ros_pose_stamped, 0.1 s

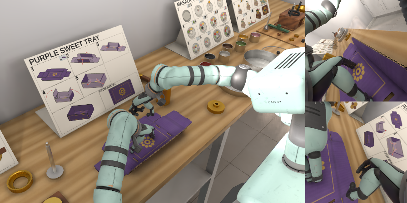R 601 -64 37, -14 -9 -99, 83 53 -16, 18, tips 13 18 90, 14 61 92, 5 36 62. L 520 18 12, 12 -2 -99, 1 100 -2, 81, tips 13 11 102, 18 -89 104, 3 -90 105. Base. Camera 45 518 784, 51 -58 -64, -73 -69 4
right_pose: {position: {x: 0.6009, y: -0.0637, z: 0.0375}, orientation: {x: -0.481, y: -0.873, z: 0.073, w: 0.038}}
right_gripper: {position: 0.0179}
right_thumb: {thumb_x: 0.0133, thumb_y: 0.0183, thumb_z: 0.0904}
right_index: {index_x: 0.0140, index_y: 0.0611, index_z: 0.0918}
right_middle: {middle_x: 0.0055, middle_y: 0.0365, middle_z: 0.0624}
left_pose: {position: {x: 0.5199, y: 0.0181, z: 0.0122}, orientation: {x: 0.004, y: 0.998, z: -0.012, w: 0.062}}
left_gripper: {position: 0.0806}
left_thumb: {thumb_x: 0.0131, thumb_y: 0.0112, thumb_z: 0.1019}
left_index: {index_x: 0.0178, index_y: -0.0892, index_z: 0.1042}
left_middle: {middle_x: 0.0035, middle_y: -0.0902, middle_z: 0.1049}
base: {forward: 0.0000, left: 0.0000, turn_left: 0.000}

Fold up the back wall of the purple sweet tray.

right_pose: {position: {x: 0.6189, y: -0.0560, z: 0.0264}, orientation: {x: -0.448, y: -0.888, z: 0.098, w: 0.047}}
right_gripper: {position: 0.0182}
right_thumb: {thumb_x: 0.0133, thumb_y: 0.0184, thumb_z: 0.0901}
right_index: {index_x: 0.0132, index_y: 0.0610, index_z: 0.0913}
right_middle: {middle_x: 0.0055, middle_y: 0.0365, middle_z: 0.0625}
left_pose: {position: {x: 0.5198, y: 0.0182, z: -0.0035}, orientation: {x: 0.006, y: 0.998, z: 0.001, w: 0.055}}
left_gripper: {position: 0.0737}
left_thumb: {thumb_x: 0.0170, thumb_y: 0.0045, thumb_z: 0.1033}
left_index: {index_x: 0.0178, index_y: -0.0891, index_z: 0.1043}
left_middle: {middle_x: 0.0066, middle_y: -0.0839, middle_z: 0.1077}
base: {forward: -0.0001, left: 0.0000, turn_left: 0.000}
